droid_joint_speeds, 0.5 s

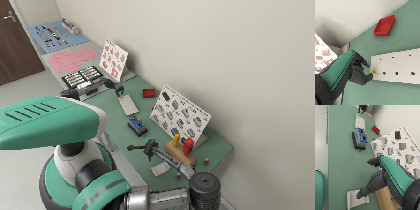R joints 99 38 -120 129 43 -43 62, 336 11 133, 1 0 -100, 62 78 1, 96, tips 15 -12 123, 21 106 124, 4 106 125, -13 107 122, -28 104 102. L joints 41 67 -48 50 87 -38 -11, 503 639 61, 0 0 -100, -97 -26 0, 10, tips 15 -29 124, 15 -64 125, 7 -43 74, -10 -40 66, -22 -39 59. Torso joints 369. Base. Camera 26 -442 1036, 45 55 -70, 77 -64 -1

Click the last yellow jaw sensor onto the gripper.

[0.00, 0.00, 0.00, 0.00, 0.00, 0.00, 0.00, 0.00, 0.000, 0.000, 0.000, 0.000, 0.000, 0.000, 0.000, 0.000, 0.000, 0.000, 0.000, 0.000, 0.000, 0.000, 0.000, -0.03, -0.08, 0.01, -0.11, 0.01, 0.07, -0.06, 0.93, 0.000, -0.006, 0.000, 0.001, 0.006, 0.000, 0.000, 0.000, 0.000, 0.000, 0.000, 0.000, 0.000, 0.000, 0.000, 0.000, 0.000, 0.000, 0.000]
